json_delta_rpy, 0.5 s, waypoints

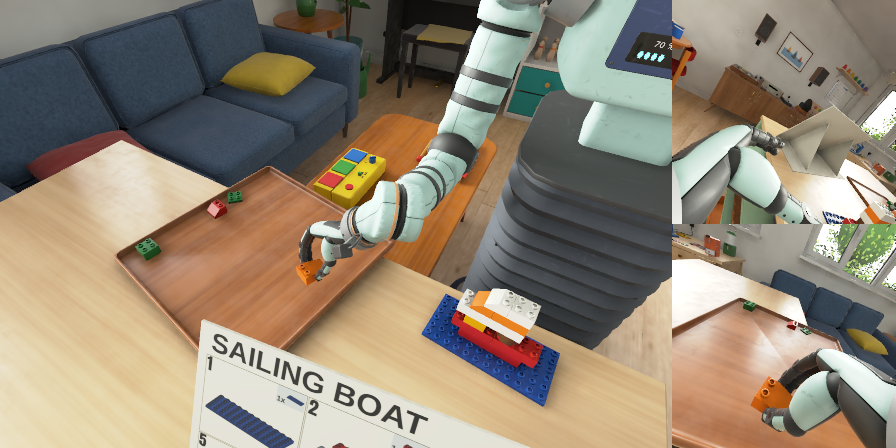R 444 -379 64, 35 -14 -93, -37 -93 0, 26, tips 13 20 104, 16 59 105, 4 59 105. L 362 279 153, 10 -98 -16, -99 -11 5, 81, tips 13 10 103, 18 -89 104, 3 -89 105. Base. Camera 754 -138 549, -61 -38 -70, -53 85 0

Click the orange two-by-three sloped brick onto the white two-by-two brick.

{"right": {"position": {"x": -17.4, "y": 86.6, "z": 36.2}, "rotation": {"roll": 0.0, "pitch": -0.4, "yaw": 33.4}, "grip": 0.13, "thumb": {"thumb_x": 3.0, "thumb_y": 27.9, "thumb_z": -10.2}, "index": {"index_x": 0.1, "index_y": -18.6, "index_z": -5.9}, "middle": {"middle_x": -0.3, "middle_y": -9.3, "middle_z": -3.0}}, "left": {"position": {"x": -0.4, "y": 0.2, "z": 0.1}, "rotation": {"roll": 0.0, "pitch": -0.1, "yaw": 0.0}}, "base": {"forward": 0.0, "left": -0.1, "turn_left": 0.0}}
